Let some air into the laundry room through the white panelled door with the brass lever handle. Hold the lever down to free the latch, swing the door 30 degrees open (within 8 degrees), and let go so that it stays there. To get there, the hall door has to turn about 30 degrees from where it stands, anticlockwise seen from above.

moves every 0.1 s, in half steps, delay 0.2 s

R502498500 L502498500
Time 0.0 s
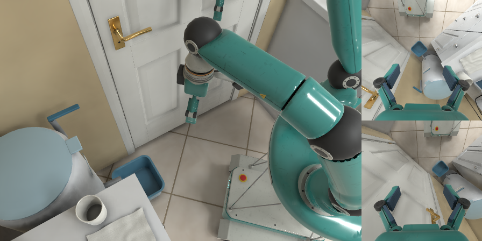C561 R530659444500600500476500403096e600609428 L508657351500600500476500403096e564608307

hold
R502504500e500506500 L502504500e500506500
R500510500e500514500 L500510500e500514500
R500518500e500522500 L500518498e500522500
R500524498e500528500 L500524498e500528500
R502530498e500534500 L502530500e500534500
R502534500e500538500 L502534500e500538500
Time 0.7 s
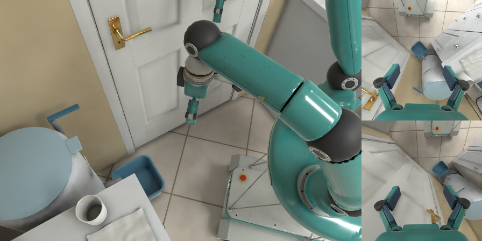C561 R530663445500600500476500403096e599613428 L508660351500600500476500403096e564613307

R502540500e502540500 L502542500e500540500
R502548500e502542500 L500548500e500542498
R502550500e502542502 L500550500e500542498
R500542500e500542500 L502542500e500542498
R500540500e500542500 L502538498e500540498
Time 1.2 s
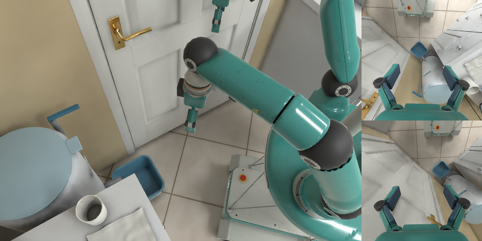C561 R530674444500600500476500403096e600624428 L508672351500600500476500403096e564623307

R502538498e500542500 L502538498e500540500
R502538500e500542500 L502540500e500542500
R500538500e500542500 L502538500e500542500
R500538500e500542500 L500536500e500542500
R502538498e500542500 L500538500e500542500
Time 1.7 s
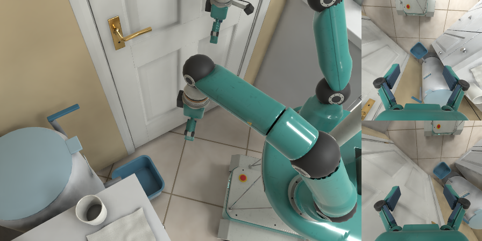C561 R530686445500600500476500403096e600635428 L508684351500600500476500403096e564635306

R502540498e500542500 L502542500e500542500
R502540500e500542500 L502540500e500542500
R500538500e500542500 L500536500e500542500
R500538500e500542500 L500538498e500542500
R500540500e500542500 L502540498e500542500
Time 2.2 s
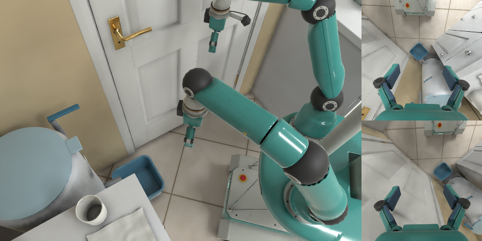C561 R530697444500600500476500403096e600647428 L508695351500600500476500403096e564646307

R502538500e500542500 L502538500e500542500
R502536500e500542500 L502536500e500542500
R502540500e500542500 L502540500e500542500
R500540498e500542500 L500542500e500542500
R500538500e500542500 L500540500e500542500
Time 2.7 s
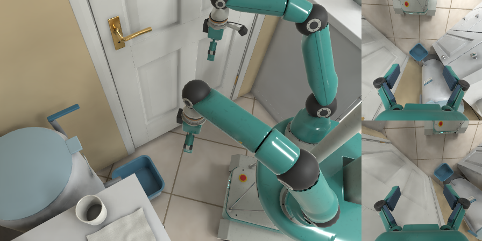C561 R530708445500600500476500403096e600658428 L508706351500600500476500403096e564657307

R502536500e500542500 L500536500e500542500
R502540500e502542500 L502538498e500542500
R502540500e500542500 L502540500e500542500
R500542500e500542500 L500542500e500542500
R500540500e500542500 L500538500e500542500
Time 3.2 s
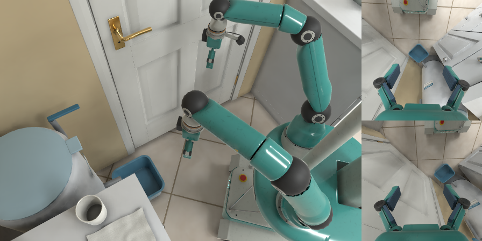C561 R530720444500600500476500403096e600669428 L508717351500600500476500403096e564669307

R502540498e500542500 L502540498e500542500
R502540498e500542500 L502540500e500542500
R500536500e500542500 L502538500e500542500
R500536500e500542500 L500536500e500542500
R502540500e500542500 L500540500e500542500
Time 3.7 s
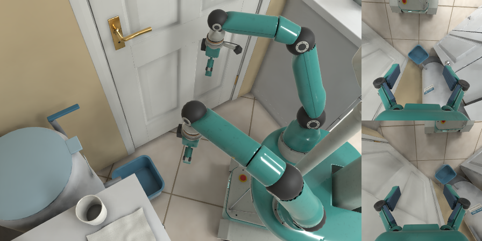C561 R530730444500600500476500403096e600678428 L508728351500600500476500403096e564678306

R502540500e500542500 L500540500e500542500
R500538500e500542500 L502540500e500542500
R500538500e500542500 L502538498e500542500
R500540500e500542500 L502540500e500542500
R502540500e500542500 L500538500e500542500
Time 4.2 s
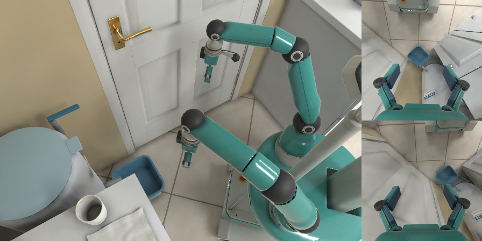C561 R530741445500600500476500403096e600690428 L508739351500600500476500403096e564689307

R502540500e500542500 L500538500e500542500
R502538500e500542500 L500538500e500542500
R500534500e500542500 L502536500e500542500
R500528498e498542498 L502530500e500542502
R500522498e498536498 L502522500e500536502
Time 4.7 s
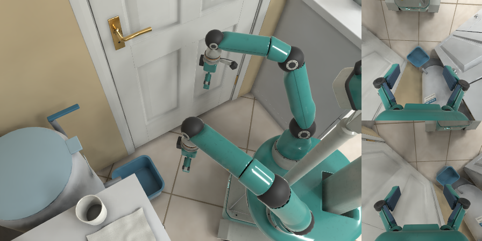C561 R530754445500600500476500403096e600703428 L508751351500600500476500403096e564703307

R502516500e500524500 L500516500e500524500
R502510500e500512500 L500510500e500512500
hold
R500500500
hold
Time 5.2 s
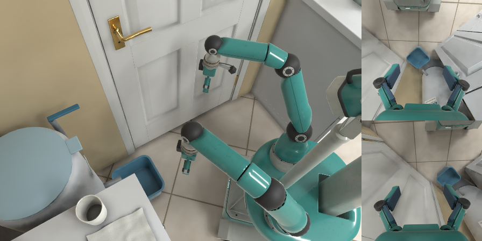C561 R530759444500600500476500403096e600709428 L508756351500600500476500403096e564708307

hold
R500502500 L500502498
R500512500e500514500 L500510498e500514498
R502524500e500530500 L500524500e500530500
R502538500e502540500 L502538500e500540500
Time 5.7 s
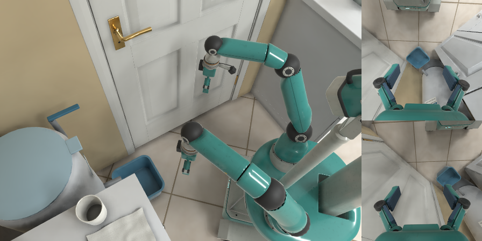C561 R530759445500600500476500403096e599710428 L508757351500600500476500403096e564709307

R500548498e502542500 L502548500e500542498
R500552498e502542500 L500550500e500542498
R500544500e502542500 L500546500e500542498
R502538500e500542500 L502538500e500542500
R502538500e500542500 L502538500e500542500
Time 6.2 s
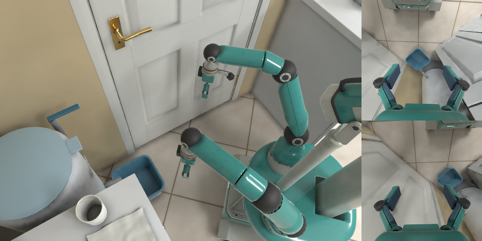C561 R530772444500600500476500403096e600721428 L508769351500600500476500403096e564720307

R500538500e500542500 L500538500e500542500
R500538500e500542500 L500538500e500542500
R500538500e500542500 L500538500e500542500
R502538500e500542500 L502540500e500542500
R502534500e500542500 L502534500e500542500
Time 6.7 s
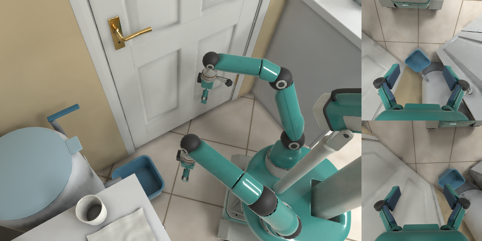C561 R530782444500600500476500403096e600730428 L508779351500600500476500403096e564729307

R500522500e498536498 L500520500e500536502
L500506500
hold
hold
hold
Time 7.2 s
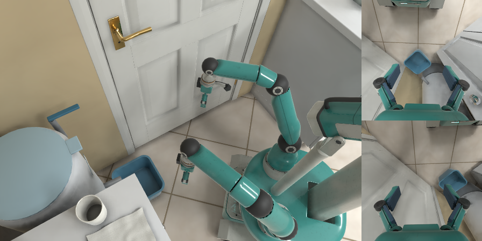C561 R530789445500600500476500403096e599739428 L508786351500600500476500403096e564738307

hold
L495522510496500504460
L489548523493500505460
L484572537489502509460
L479582542489502511460
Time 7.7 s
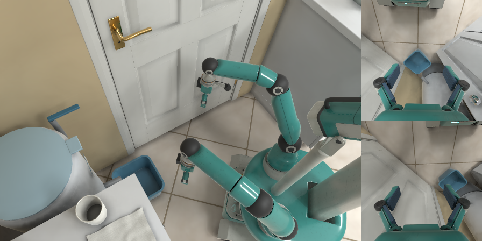C561 R530789444500600500476500403096e599739428 L507790353499600498476498403095e563739309

L477590546491504513460
L477592546493504513460
L479592546495504513460
L477592546497504514462
L477592546499506514500
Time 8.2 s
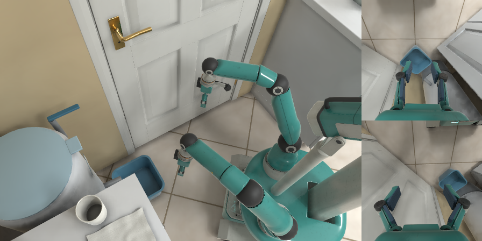C561 R530789444500600500476500403096e599739428 L502811363490599490474488404038e558744318

L477592546500506514500
L477590546502506514500
L477590546505506513500
L477592546507506513500
L477592546509506511500
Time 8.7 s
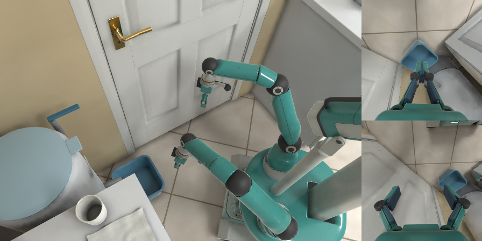C561 R530789444500600500476500403096e599739428 L495839376477597489471483406000e550757332

L475592546511504511500
L473590545513504511500
L473592545515504510500
L473592545517504510500
L473592543519502510500
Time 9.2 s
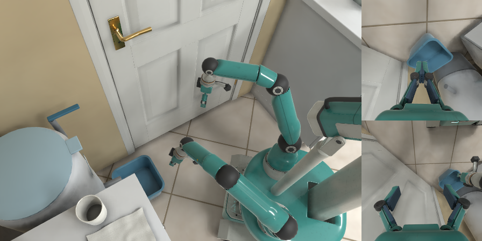C561 R530789444500600500476500403096e599739428 L489865389468595498468488406000e544774341

L471590541521502508500
L468592539523500509500
L464592536523500509500
L462592532525498511500
L459590526527496511500
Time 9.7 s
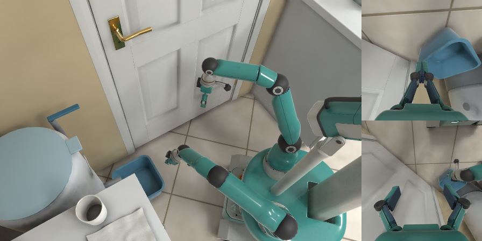C561 R530789444500600500476500403096e599739428 L481891400461591515468502405000e539797346

L456578513525494511500
L454560499521494510500
L451536485513496507500
L452518477
L458502477
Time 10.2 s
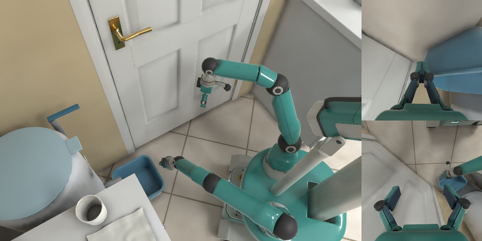C561 R530789444500600500476500403096e599739428 L472911404454584530470518406000e537817345

L468498480
L470496483
L471496485
L475496485
L481496488
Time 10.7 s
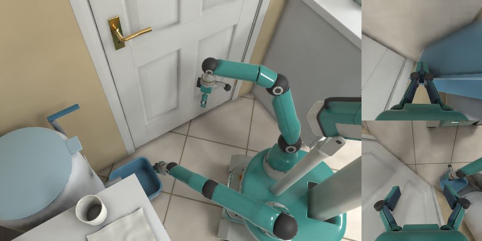C561 R530789445500600500476500403096e599739428 L461913398453582532471519406000e537828341

L491498493
L498496500
L513490509
L528482517
L525484515
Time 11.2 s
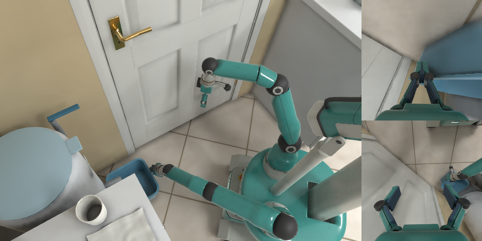C561 R530789444500600500476500403096e599739428 L459913396453582532471519406000e537829341

hold
hold
hold
hold
hold
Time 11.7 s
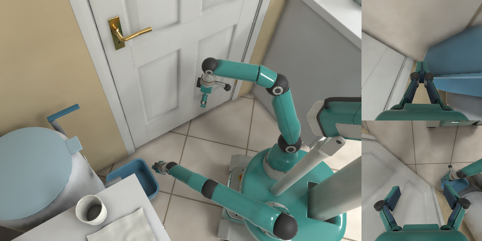C561 R530789444500600500476500403096e599739428 L462911399453582532471519406000e536824341

L500494500
hold
hold
hold
R502496500 L502496500
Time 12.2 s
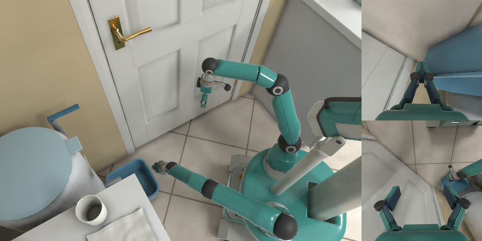C561 R530789444500600500476500403096e599739428 L462911399453582532471519406000e536824341

R502490500 L502490500
R502480498e500484500 L500480500e500484500
R500468498e500468500 L500468500e502474500
R500458500e500458500 L500456500e502462500
R500450500e500458500 L500450500e498452500
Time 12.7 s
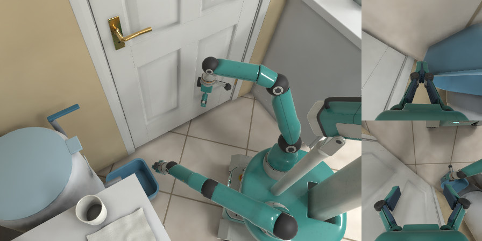C561 R530787444500600500476500403096e599738428 L462909399453582532471519406000e536822341

R502444500e498458500 L500444500e498446500
R502448500e500458500 L500448500e498450500
R500456500e500458500 L500454500e500456500
R500458500e500458500 L502458498e500460500
R500456498e500458500 L500454498e500458500
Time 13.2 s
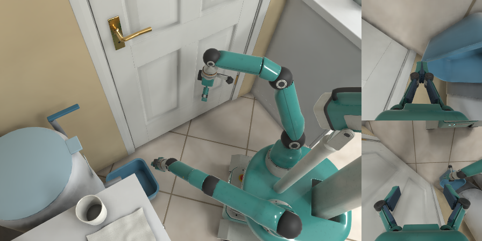C561 R530775445500600500476500403096e599727428 L462897399453582532471519406000e535809341

R502454498e500458500 L500452500e500458500
R502456500e500458500 L500456500e502462500
R502454500e500458500 L502456500e500458500
R500458500e500458500 L502458500e500462500
R500456500e500458500 L500454500e500460500
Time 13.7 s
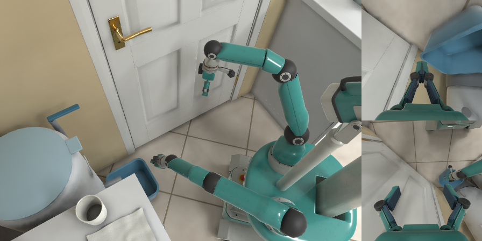C561 R530763444500600500476500403096e599715427 L462885399453582532471519406000e535797341

R500454500e500458500 L500454500e500458500
R502454500e500458500 L500454500e500460500
R502458500e502458500 L502458500e500462500
R502458500e502458500 L502458500e500462500
R500460498e502458500 L500460498e502466500
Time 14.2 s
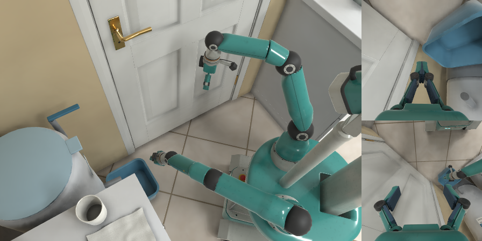C561 R530752444500600500476500403096e599704427 L462874399453582532471519406000e535786341

R500470498e502460502 L500470498e504476500
R500484500e502476502 L500484500
hold
R502496500 L500496500
hold
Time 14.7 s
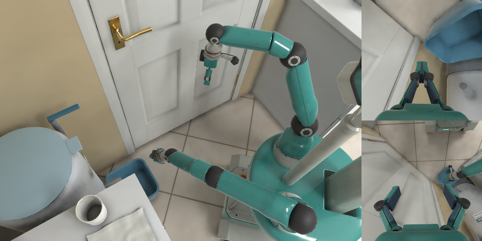C561 R530744444500600500476500403096e599694428 L462866399453582532471519406000e536779341

hold
hold
R492486495508496503460 L499486476498498496500
R485476490515490508460 L495474449497496492500
R475466485523486511460 L490460425497494490500
